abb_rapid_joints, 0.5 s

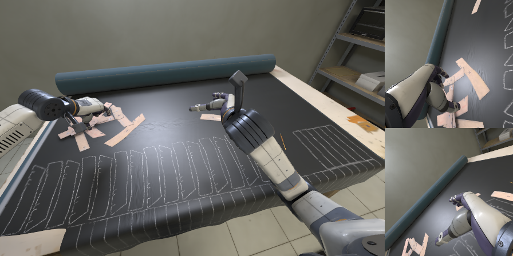R joints 32 28 -25 141 1 -97 120, 536 -160 253, 76 55 -34, 56 -82 -10, 96, tips 15 -12 123, 21 106 124, 4 106 125, -13 107 122, -28 104 102. L joints 71 48 -66 88 65 -51 -14, 696 234 122, 36 17 -92, -66 74 -13, 50, tips 15 -2 125, 15 -91 126, 7 -43 74, -10 -41 66, -21 -39 59. Torso joints 690. Base. Head -14 43. Camera 131 -19 537, 71 -17 -68, -23 -97 0
T_ROB_R: MoveAbsJ [32.0,27.7,-25.4,141.1,0.9,-96.8,120.0], vmax, fine, tool0;
T_ROB_R: g_MoveTo 96.0;
T_ROB_R: Set_thumb [14.9,-12.0,123.1];
T_ROB_R: Set_index [21.1,105.6,124.2];
T_ROB_R: Set_middle [3.9,106.3,125.3];
T_ROB_R: Set_ring [-12.6,106.7,121.6];
T_ROB_R: Set_little [-28.1,104.4,102.2];
T_ROB_L: MoveAbsJ [70.8,47.6,-65.9,88.4,64.6,-51.4,-14.0], vmax, fine, tool0;
T_ROB_L: g_MoveTo 50.4;
T_ROB_L: Set_thumb [15.1,-1.9,124.6];
T_ROB_L: Set_index [15.0,-91.4,125.7];
T_ROB_L: Set_middle [6.6,-43.3,73.8];
T_ROB_L: Set_ring [-9.5,-40.6,65.5];
T_ROB_L: Set_little [-21.1,-38.6,59.5];
Set_torso [689.7];
Set_base [0.0,0.0,0.0];
Set_head [-13.5,42.9];

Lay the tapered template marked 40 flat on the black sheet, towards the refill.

Stop;
